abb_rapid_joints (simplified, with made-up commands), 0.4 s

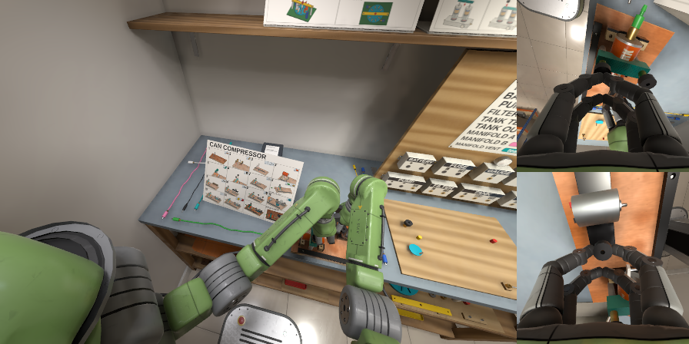R joints 4 -15 66 59 123 144 -53, 487 -225 72, 0 0 -100, -99 13 0, 20, tips 18 -18 146, 18 18 146, -18 4 142, -18 -7 142. L joints -42 -12 71 60 59 -134 -72, 406 -141 142, 7 -25 -97, 97 23 1, 0, tips 18 4 145, 18 -5 145, -18 -5 145, -18 5 145. Torso joints 763. Base. Camera 107 18 748, 65 15 -74, 23 -97 0
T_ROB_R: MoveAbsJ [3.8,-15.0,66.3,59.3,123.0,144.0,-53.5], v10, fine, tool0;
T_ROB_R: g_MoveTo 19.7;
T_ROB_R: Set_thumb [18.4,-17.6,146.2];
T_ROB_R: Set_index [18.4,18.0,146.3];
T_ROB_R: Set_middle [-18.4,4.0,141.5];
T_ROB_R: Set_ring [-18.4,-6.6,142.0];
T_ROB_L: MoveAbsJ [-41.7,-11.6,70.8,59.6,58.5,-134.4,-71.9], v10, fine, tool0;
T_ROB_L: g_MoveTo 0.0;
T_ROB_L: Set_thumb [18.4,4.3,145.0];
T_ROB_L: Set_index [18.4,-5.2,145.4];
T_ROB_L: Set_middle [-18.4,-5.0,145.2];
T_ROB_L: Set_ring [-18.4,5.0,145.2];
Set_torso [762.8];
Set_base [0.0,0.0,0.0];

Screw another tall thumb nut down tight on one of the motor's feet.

T_ROB_R: MoveAbsJ [4.9,-6.6,54.5,65.5,118.0,150.4,-8.1], v150, fine, tool0;
T_ROB_R: g_MoveTo 5.1;
T_ROB_R: Set_thumb [18.3,0.4,139.2];
T_ROB_R: Set_index [18.4,-7.9,135.3];
T_ROB_R: Set_middle [-18.4,-7.8,135.8];
T_ROB_R: Set_ring [-18.4,6.4,136.1];
T_ROB_L: MoveAbsJ [-41.3,-11.8,69.3,60.2,57.9,-132.9,-73.1], v20, fine, tool0;
T_ROB_L: Set_thumb [18.5,-12.2,136.8];
T_ROB_L: Set_index [18.4,21.1,131.2];
T_ROB_L: Set_middle [-18.4,18.7,131.7];
T_ROB_L: Set_ring [-18.4,-18.7,131.7];
